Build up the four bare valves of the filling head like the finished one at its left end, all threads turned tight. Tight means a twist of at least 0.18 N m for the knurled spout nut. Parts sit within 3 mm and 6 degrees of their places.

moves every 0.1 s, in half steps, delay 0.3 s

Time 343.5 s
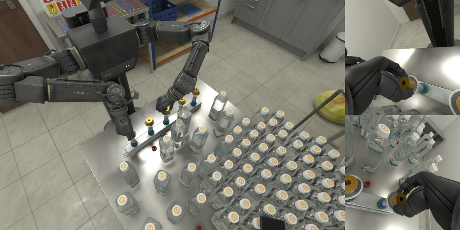C556 R457663338494599514540515410025t512520605i520557605m505557606r492535548l482535543e385586333 L496663370514599501599486508025t515480604i520443606m505443605r492465548l481466543e534605437

R500498504500348496500l501498504 L500496500498350502500i500496499r500501506l501501505e435366511
R500498502500352496500r500500505l500500503 L500496500498352502500l501500503
R500498500502358496500r500500504l500500503 L500496502498356502500t499500500i500501500l500500502e372352460
R498498502502362496500l500500502 L500498504498360500500r500500502l500500501e404408462
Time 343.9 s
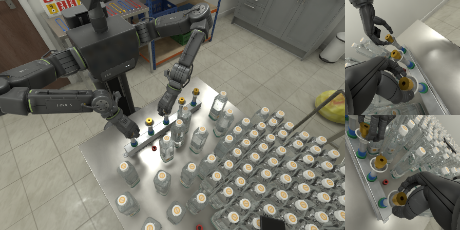C556 R457663339485599507590516459034t512516604i520563605m505563605r492534550l481534545e371595330 L496663370511599511568484572035t515484604i519437605m505438605r492466550l481466544e533593446

R498498504502362496500r500500502 L502498504498362500500l500500501e463478465
R500498506502358498500e563528485 L504500502498358500500l500500501e513534463
R502498506500352498500t500504500i500497500m500498500l501499502 L506498500498352498500t500497500i500502500m500503500r500500501l501501502e516546449
R500500506500348500500t500506500i500495500m500495500e596488498 L506498501498348498500t500495500i500504500m500505500
